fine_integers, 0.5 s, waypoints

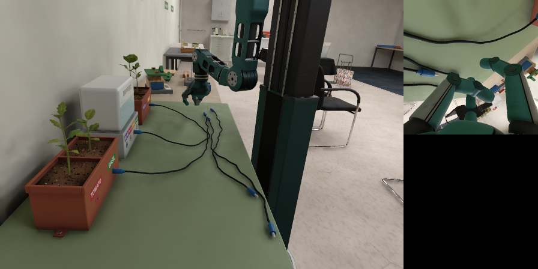R 151 -328 67, 3 -57 -82, 3 -82 57, 40, tips 0 30 106, 24 14 153, -24 14 153. Base. Camera 569 896 434, -33 -87 -37, -94 34 5
15103,-32834,6670,25393,515,260,4003,0,2986,10612,2388,1378,15251,-2383,1376,15267,0,0,0

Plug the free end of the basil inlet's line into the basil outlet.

11679,-38189,6870,25447,-1013,-256,3986,0,2951,10539,2379,1412,15246,-2419,1335,15262,5,0,3
